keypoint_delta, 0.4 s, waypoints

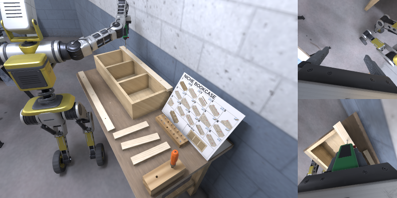R -196 492 1387, 0 100 0, 98 0 20, 42. L -996 537 1094, 0 100 0, 72 0 -69, 110. Base. Camera 810, 0 66 75, 100 -1 0

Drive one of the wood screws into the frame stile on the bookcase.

R500512500510500502490500498 L499500500500501499500501499 B500500500
